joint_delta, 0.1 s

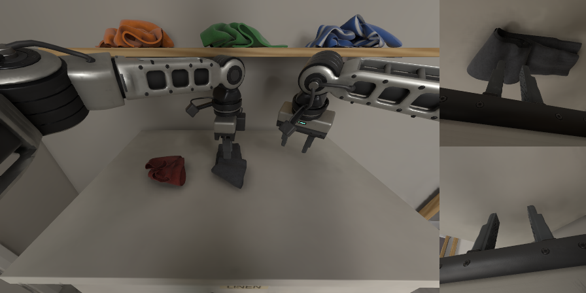R joints 107 43 -94 99 -97 92 -92, 513 -216 884, 33 -15 -93, 54 84 6, 46. L joints 109 5 -100 68 108 -85 141, 505 -24 869, 8 -5 -100, 98 -17 9, 24. Torso joints 224. Base. Head 0 32. Camera 130 0 1119, 85 0 -53, 0 -100 0

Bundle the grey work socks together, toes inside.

R491509514484529497546500 L508535515545498508470500
